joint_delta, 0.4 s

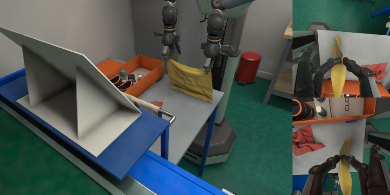R joints 107 32 -115 123 -69 3 -1, 423 -133 217, 1 0 -100, -100 0 -1, 0, tips 0 -11 143, 23 84 143, 0 7 144, -23 87 141. L joints 105 25 -115 121 -67 3 3, 420 95 208, 0 -1 -100, 100 1 0, 0, tips 0 11 143, 23 -79 145, 0 -6 144, -23 -84 143. Torso joints 887. Base. Camera 1274 372 711, -62 -49 -61, -59 80 -5

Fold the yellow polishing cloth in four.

R475484488444514489462500t500504499i500505496m500493497r500503498 L485492475449522493456499t500494498i500500500m500507497r500495496 B500500500
